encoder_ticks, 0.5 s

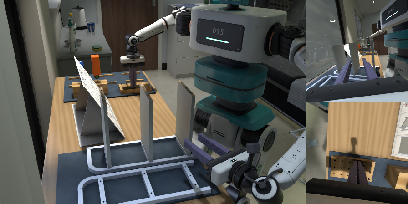R joints 92 136 -115 114 -102 69 -82, 94 -581 56, 0 0 -100, 88 -47 0, 4. L joints 74 49 -114 62 10 87 54, 456 169 198, -17 -99 0, -99 17 1, 45. Torso joints 377. Base. Camera 1042 621 675, -61 -67 -43, -74 68 0
3092,3600,739,3347,893,2831,1120,4,2892,2601,756,2759,2158,3035,2668,45,377,0,0,2048

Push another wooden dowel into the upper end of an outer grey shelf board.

3068,3617,814,3377,931,2883,1118,0,2890,2600,756,2757,2159,3035,2667,45,378,0,0,2048
